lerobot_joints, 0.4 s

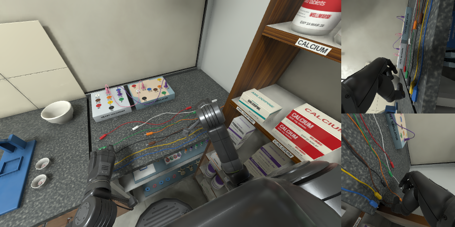R joints 7 16 -4 136 -17 -101 -16, 379 -343 70, 4 -60 -80, 100 4 2, 17, tips 17 24 107, 17 69 108, 6 43 74, -10 40 66, -21 39 59. L joints 5 33 -56 140 -42 -79 18, 353 141 46, 63 43 -65, -75 55 -36, 17, tips 17 -25 106, 17 -70 108, 7 -43 74, -10 -40 66, -22 -39 60. Torso joints 348. Base. Camera 67 -29 538, 62 -25 -75, -37 -93 0
{"right_j1.pos": 6.6, "right_j2.pos": 16.3, "right_j3.pos": -3.8, "right_j4.pos": 136.2, "right_j5.pos": -16.8, "right_j6.pos": -101.0, "right_j7.pos": -16.0, "right_grip.pos": 18, "right_thumb_x.pos": 16.9, "right_thumb_y.pos": 24.4, "right_thumb_z.pos": 106.6, "right_index_x.pos": 16.9, "right_index_y.pos": 69.4, "right_index_z.pos": 107.5, "right_middle_x.pos": 5.7, "right_middle_y.pos": 43.4, "right_middle_z.pos": 74.2, "right_ring_x.pos": -9.7, "right_ring_y.pos": 40.5, "right_ring_z.pos": 66.2, "right_little_x.pos": -21.1, "right_little_y.pos": 39.5, "right_little_z.pos": 59.0, "left_j1.pos": 4.9, "left_j2.pos": 33.3, "left_j3.pos": -55.6, "left_j4.pos": 140.2, "left_j5.pos": -42.2, "left_j6.pos": -78.9, "left_j7.pos": 17.8, "left_grip.pos": 18, "left_thumb_x.pos": 16.8, "left_thumb_y.pos": -24.6, "left_thumb_z.pos": 106.3, "left_index_x.pos": 17.2, "left_index_y.pos": -69.7, "left_index_z.pos": 107.9, "left_middle_x.pos": 6.7, "left_middle_y.pos": -43.4, "left_middle_z.pos": 73.7, "left_ring_x.pos": -10.1, "left_ring_y.pos": -39.8, "left_ring_z.pos": 66.0, "left_little_x.pos": -21.6, "left_little_y.pos": -39.2, "left_little_z.pos": 59.7, "t1.pos": 347.7, "forward.pos": 0.0, "left.pos": 0.0, "turn_left.pos": 0.0}

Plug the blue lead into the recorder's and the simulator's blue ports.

{"right_j1.pos": -8.1, "right_j2.pos": 22.9, "right_j3.pos": 0.6, "right_j4.pos": 141.9, "right_j5.pos": -6.3, "right_j6.pos": -84.3, "right_j7.pos": -19.8, "right_grip.pos": 18, "right_thumb_x.pos": 16.9, "right_thumb_y.pos": 24.3, "right_thumb_z.pos": 106.6, "right_index_x.pos": 16.7, "right_index_y.pos": 69.3, "right_index_z.pos": 107.4, "right_middle_x.pos": 5.7, "right_middle_y.pos": 43.4, "right_middle_z.pos": 74.3, "right_ring_x.pos": -9.8, "right_ring_y.pos": 40.4, "right_ring_z.pos": 65.5, "right_little_x.pos": -20.9, "right_little_y.pos": 39.5, "right_little_z.pos": 59.1, "left_j1.pos": 5.3, "left_j2.pos": 28.2, "left_j3.pos": -56.5, "left_j4.pos": 141.3, "left_j5.pos": -41.2, "left_j6.pos": -91.0, "left_j7.pos": 8.2, "left_grip.pos": 18, "left_thumb_x.pos": 16.6, "left_thumb_y.pos": -24.7, "left_thumb_z.pos": 106.3, "left_index_x.pos": 16.5, "left_index_y.pos": -69.9, "left_index_z.pos": 107.8, "left_middle_x.pos": 6.6, "left_middle_y.pos": -43.4, "left_middle_z.pos": 73.8, "left_ring_x.pos": -10.2, "left_ring_y.pos": -39.9, "left_ring_z.pos": 66.1, "left_little_x.pos": -21.0, "left_little_y.pos": -39.5, "left_little_z.pos": 58.8, "t1.pos": 347.3, "forward.pos": 0.0, "left.pos": -0.1, "turn_left.pos": 0.0}
